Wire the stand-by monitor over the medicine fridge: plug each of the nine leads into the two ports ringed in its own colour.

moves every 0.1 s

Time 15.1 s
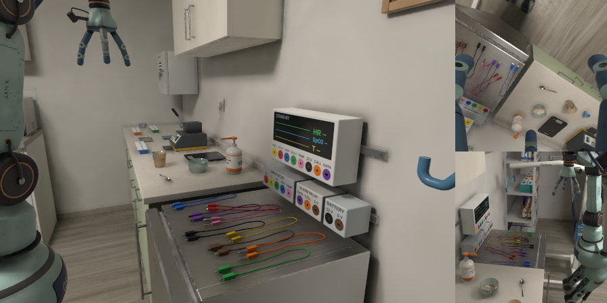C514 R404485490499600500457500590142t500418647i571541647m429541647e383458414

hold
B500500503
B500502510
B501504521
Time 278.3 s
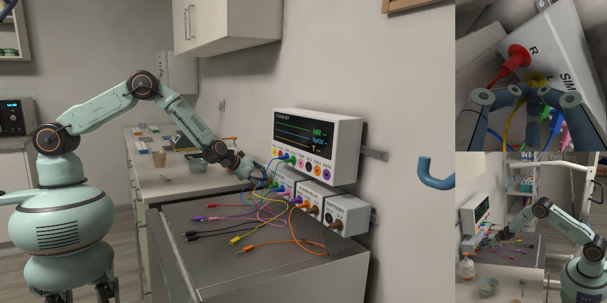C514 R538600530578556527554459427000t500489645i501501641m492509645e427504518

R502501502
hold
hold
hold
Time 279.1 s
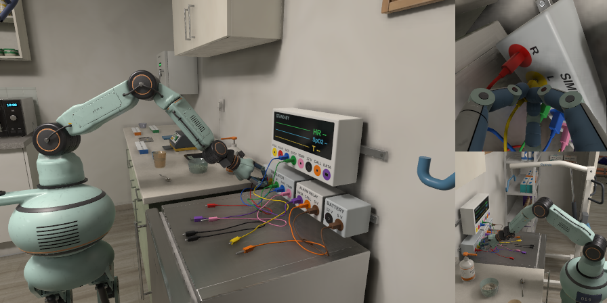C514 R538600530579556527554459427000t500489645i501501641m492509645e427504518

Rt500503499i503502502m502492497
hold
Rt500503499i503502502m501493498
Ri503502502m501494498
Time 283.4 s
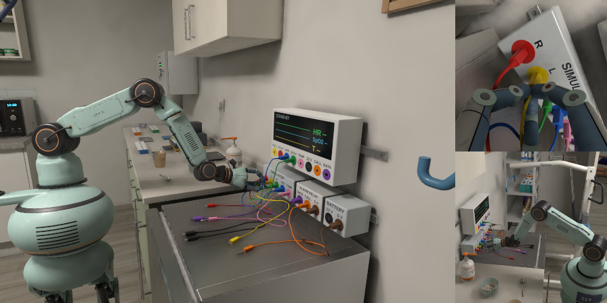C514 R535602529588532534546453425001t500491645i507504644m493504645e431511515

Rt500504499i495498498m506496497
R503500502500500500500t500503499i497498498m505497498
R500500501t500502499
R500500501t500499500i500501500m501499499
Rt500493501i506504501m494503501
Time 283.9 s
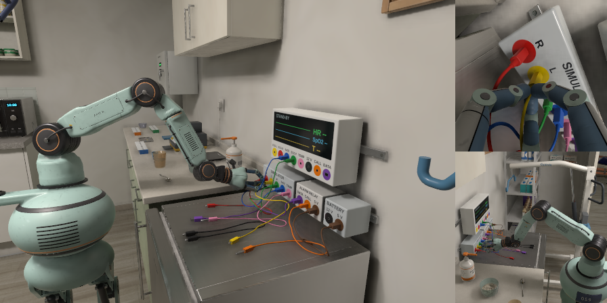C514 R534602529588532534546453425002t500490645i508504645m493504645e431510515

Rt500489502i510506502m490506502
Ri510506502m489507502
Rt500493501
Rt500496500m496502500
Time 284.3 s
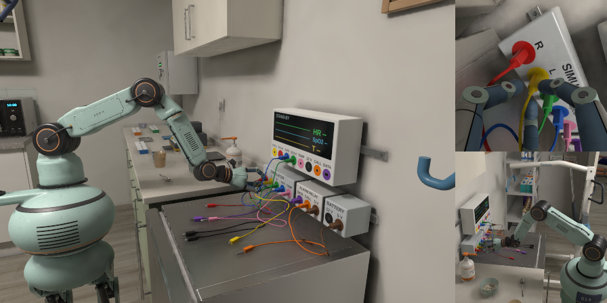C514 R535602529588532534546453425024t500480647i517510646m483510647e431511515

Rm499501500
R499499499t500498500
R497493498499500500500
R493485497499500501500
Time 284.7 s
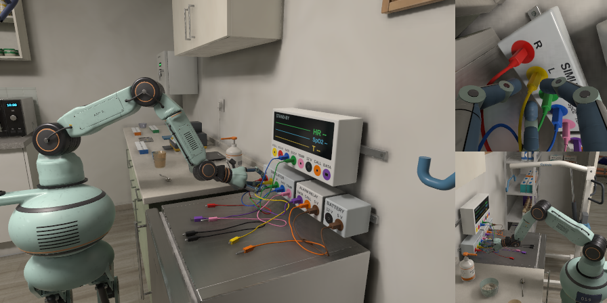C514 R534601528588532534546453425027t500478647i518510647m482511647e430509515

R483480494496499503500t500501500
R476480490491498504500
R475484489481495506500
R478490490473491507500t500501500
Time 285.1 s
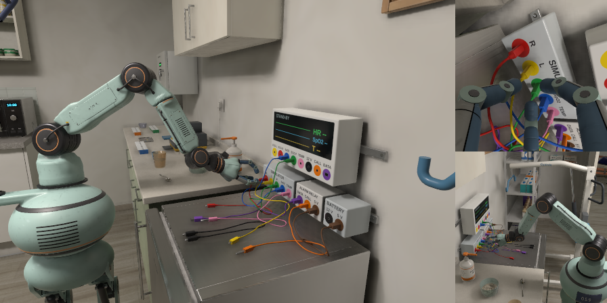C514 R525593525585543531552445435027t500478647i518510647m482511647e422496514

R482493492470488507500
R485496493469485508500
R488497494471484508500
R489497495473484507500
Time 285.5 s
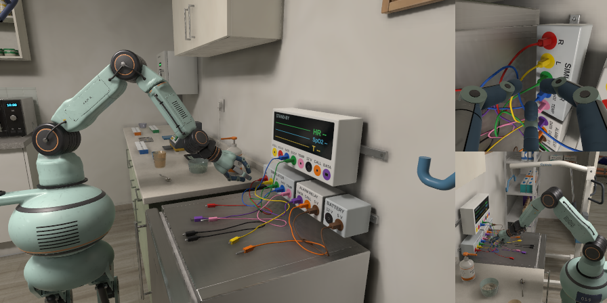C514 R518592522575562526567432471026t500479647i518511647m482511647e415487515

R491498496477486507500
R493499496482488506500
R494500497485488505500
R494501497487489505500
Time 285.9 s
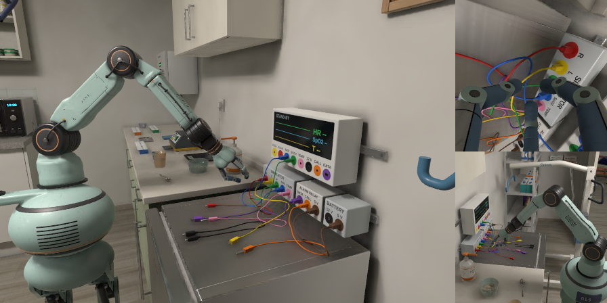C514 R514591519563576518575435511026t500479647i518511647m482511647e412484516

R495500497487490505500
R495500498487489506500
R494500498488488506500
R494500496487487507500
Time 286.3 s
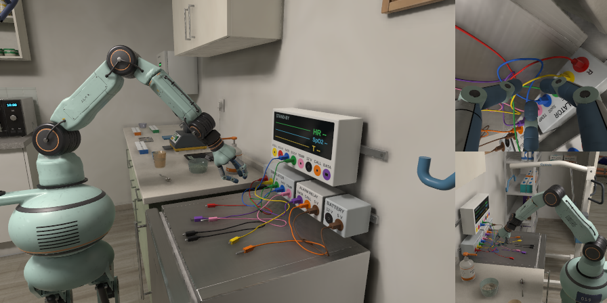C514 R512591518555582513576444532026t500479647i518511647m482511647e411484517

R492500495484483508500
R492499495482480510500
R491499495481477512500
R490500494482476513500
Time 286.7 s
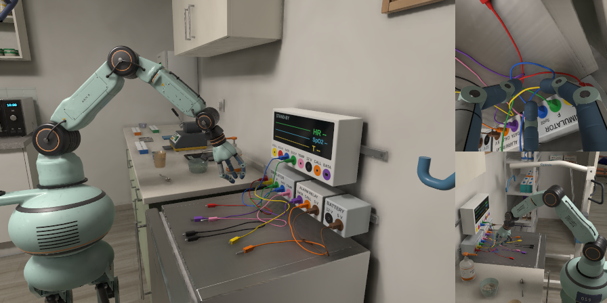C514 R508591516539592505567468567026t500479647i518511647m482511647e412484518

R492500494485478512500
R494500496489483509500
R496500498493490505500
hold
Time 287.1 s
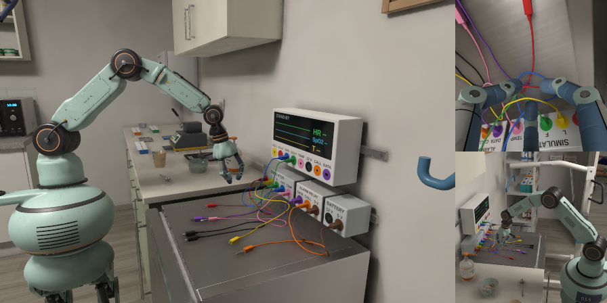C514 R504591514526597497549490586026t500479647i518511647m482511647e414486519

hold
hold
B497500500
B488500500
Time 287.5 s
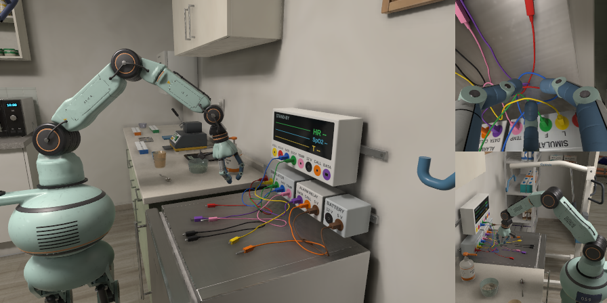C514 R504591514526597496549490586026t500479647i518511647m482511647e414486519

R501500499 B475500500
B462500500
R502501496501500501500 B452500500
B444500500
